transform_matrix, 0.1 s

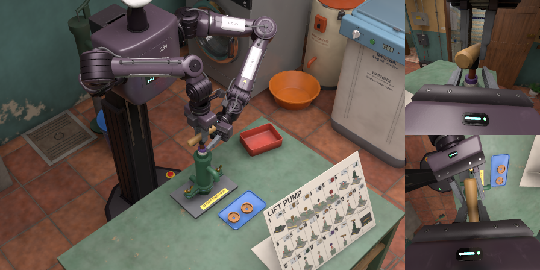R 431 -93 308, 0 0 -100, 99 -10 0, 23. L 431 -92 263, 16 -99 0, -99 -16 0, 46. Base. Camera 1274 -976 1547, -48 51 -71, 74 67 -3
right matrix: 0.102 0.995 0.003 0.431 0.995 -0.102 0.004 -0.093 0.004 0.003 -1.000 0.308; gripper: 0.023
left matrix: 0.000 -0.987 0.158 0.431 0.003 -0.158 -0.987 -0.092 1.000 0.000 0.003 0.263; gripper: 0.046
base: 0.000 0.000 0.000

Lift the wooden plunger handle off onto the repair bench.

right matrix: 0.103 0.995 0.004 0.431 0.995 -0.103 0.003 -0.093 0.003 0.004 -1.000 0.310; gripper: 0.008
left matrix: 0.000 -0.987 0.160 0.432 0.003 -0.160 -0.987 -0.094 1.000 0.000 0.003 0.262
